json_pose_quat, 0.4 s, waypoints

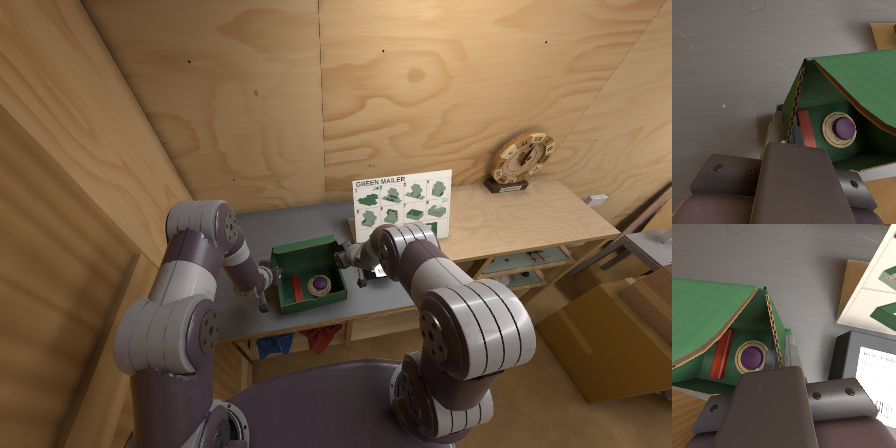R 532 -128 1042, 60 23 -77, 38 -92 2, 6. L 515 107 1037, 62 -15 -77, -26 -97 -2, 6. Base. Camera 20 -15 1798, 65 -13 -75, -19 -98 0
{"right": {"position": [0.532, -0.128, 1.042], "rotation": [0.057, -0.922, -0.186, -0.335], "gripper": 0.006}, "left": {"position": [0.515, 0.107, 1.037], "rotation": [0.036, 0.932, -0.125, 0.339], "gripper": 0.006}, "base": [0.000, 0.000, 0.000]}

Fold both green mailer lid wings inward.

{"right": {"position": [0.523, -0.112, 1.039], "rotation": [0.014, -0.926, -0.014, -0.377], "gripper": 0.000}, "left": {"position": [0.508, 0.093, 1.032], "rotation": [-0.011, 0.927, 0.033, 0.374], "gripper": 0.000}}
